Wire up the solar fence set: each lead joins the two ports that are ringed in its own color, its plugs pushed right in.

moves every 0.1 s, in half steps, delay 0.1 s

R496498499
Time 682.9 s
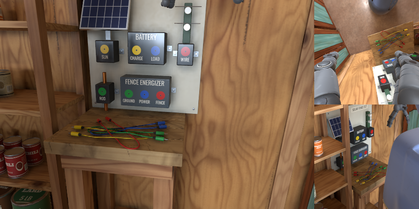C517 R523474397499600500413499550152t500408677i515590678m485590678e544366290

hold
R497496500
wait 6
R496500499t500501500i500499500m500499500
R492514506501502499500t500509500i500491500m500491500
R485534516504504498500t500512500i500488500m500488500
R479562529506506500500t500511499i500489499m500489499
R473584538508508500500t500508499i500490499m500490499e519546542
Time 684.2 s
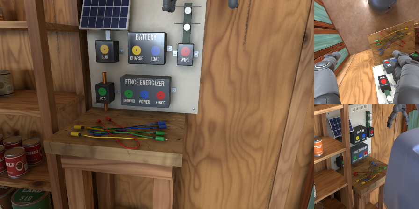C517 R521479400500600501414499552138t500419677i515579679m485579679e546370294

R471596544510510498500t500506500i500489500m500489500e518548549
R468596544510510498500t500506500i500488500m500488500e518552552
R468596544510510498500t500506500i500488500m500488500e517556553
R469596542511510497500t500507500i500488500m500488500e514560553
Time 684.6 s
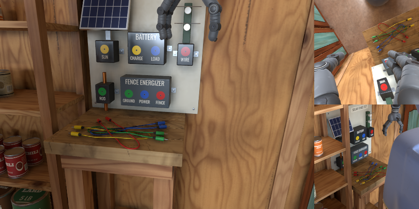C517 R515500409501600506418497558116t500427677i515566678m485566678e548379306

R469596542513510498500t500508500i500488500m500488500e511560553
R468596544513510498500t500509500i500488500m500488500e508562556
R468596544510510498500t500509500i500488497m500488497e504562561
R468598544510510498500t500509500i500488491m500488491e500564562
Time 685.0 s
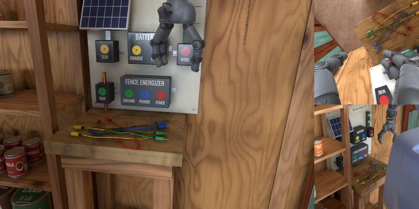C517 R509521419504599513423494563091t500437677i515551678m485551678e548391320

R471598544511510497500t500510500i500487485m500487485e496564561
R472598542511510497500t500510500i500488486m500488486e493568561
R474598541511510497500t500511495i500489491m500489491e493574561
R473598538511510497500t500512489i500490496m500490496e491576560
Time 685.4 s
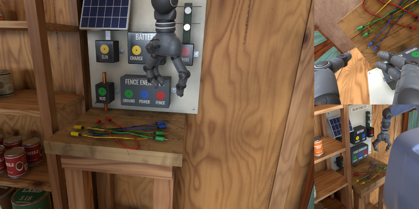C517 R503543429506598519428492569062t500449677i515534662m485534662e546404333

R476596532511510497500t500512485i500497499m500497499e490572553
R481590524510508495500t500512487i500496500m500496500e492572544
R489568512508506497500t500509492i500498500m500498500e507574522
R497542503506504497500t500507497e520572502
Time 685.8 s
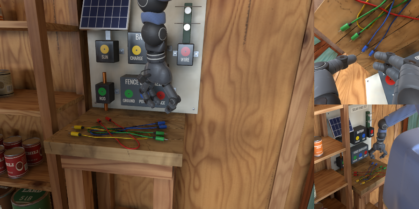C517 R499563435510597524432489573039t500466660i515527660m485527660e544419343

R500518497t500505500
Rt500497503i500496499m500496499
R497498500t500502500i500499500m500499500
R497498500
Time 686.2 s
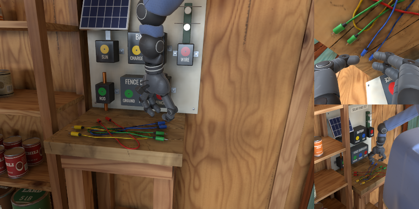C517 R499567435511596525433488574033t500469660i515524660m485524660e546424342

Ri500502500m500502500
hold
R497496497t500501500i500501500m500501500
R496494499
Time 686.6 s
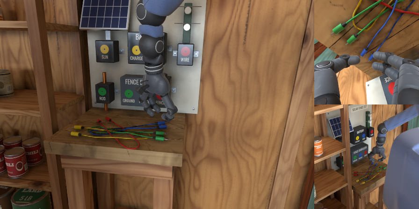C517 R499567435511596525433489574031t500472659i515526660m485526660e546424342

hold
hold
hold
R497508500e507524498
R499520501e511540497
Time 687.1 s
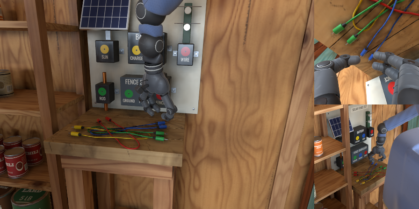C517 R499567435512596525433489574030t500473659i515526660m485526660e547425342

R499534504500502500500e513556498
R499540507e506554505
R500540503
R497530500
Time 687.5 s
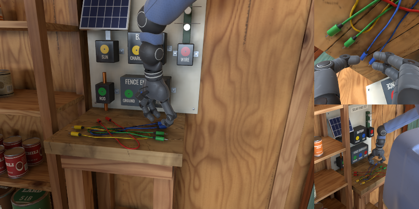C517 R499575436512596525434489574030t500473659i515526660m485526660e548435343

R497518500
R497510500
hold
hold
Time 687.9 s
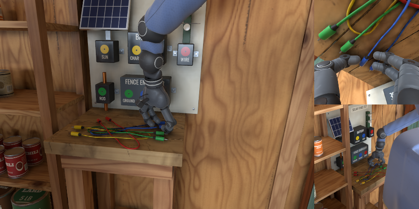C517 R499579436512596525434489574030t500473658i515526660m485525660e548437344

hold
R499502499t500505500i500495500m500496500
hold
Ri500495500m500496500
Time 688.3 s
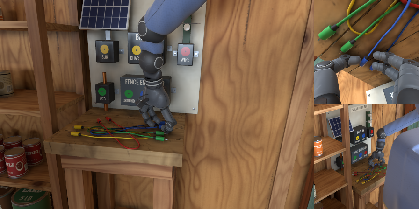C517 R500579436512596525434489574026t500476658i515524660m485524659e548437344

R499500499t500503501i500496501m500496501
Ri500496501m500496501
Rt500502500i500496500m500495500
Rt500503500i500495500m500495500
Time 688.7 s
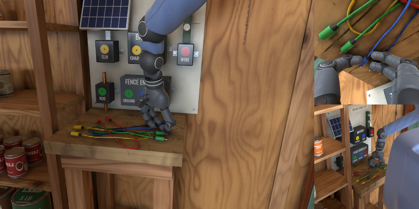C517 R500579436512596525434488574017t500479659i515519660m485519660e548437343

Rt500504500m500495500
Ri500496501m500495500
Rt500504500i500496501m500495500
Rt500504500i500496501m500495500
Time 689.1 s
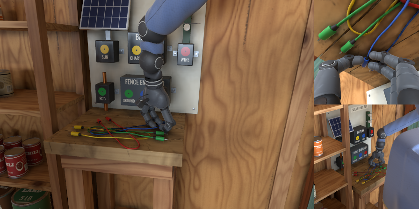C517 R499579436511596525434488574009t500483659i515515659m485513660e548437343

Rt500499500i500496501m500499500
Ri500495500
Rm500500499
Ri500496500
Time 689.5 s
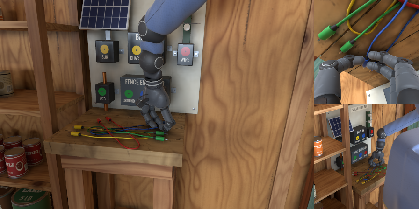C517 R499579436511596525434488574007t500482659i515512659m485512661e548437343

Ri500496501
Ri500496501
Ri500496501
Ri500496501
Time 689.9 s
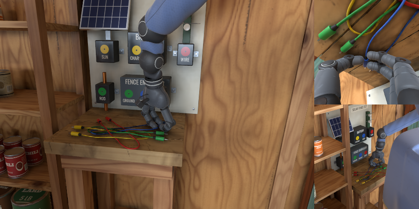C517 R499579436511596525434488574006t500482659i515509659m485512660e548437343

Rt500502499i500500501m500499499
Rt500509496i500496498m500494497
Rt500515492i500491495m500488494
Rt500519488i500486492m500485491
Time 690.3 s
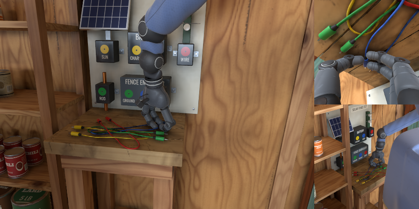C517 R499579436511596525434488574005t500483659i515508659m485512660e548437343

hold
Rm500483490
Rt500519488
hold
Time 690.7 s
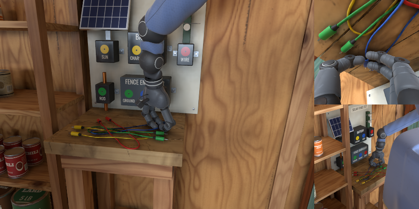C517 R500579436512596525434488574004t500484659i515507659m485513661e548437343

R499498499
R499490499
R497476500500496497500
R494448500498482496500t500516490i500488494m500485492
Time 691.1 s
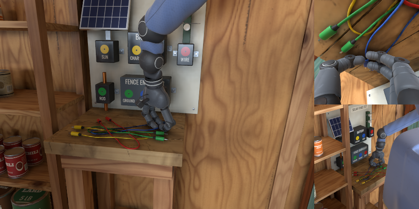C517 R500578436512596525434489574003t500484659i515507659m485513661e548436343

R490428502497468494500t500514491i500490495m500487493e501448487
R478420512497458494500t500515491m500486493e490442499
R460426526495452493500t500517489i500488493m500484491e478444512
R441442541497450492500t500519488i500487492m500482490e463456531
